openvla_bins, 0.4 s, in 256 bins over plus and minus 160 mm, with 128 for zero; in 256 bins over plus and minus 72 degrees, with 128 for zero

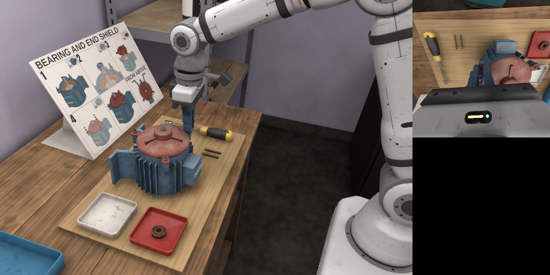R -44 -32 823, -4 82 57, -26 54 -80, 10. Camera 602, 5 -82 -57

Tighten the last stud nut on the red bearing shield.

128 128 128 128 128 128 58
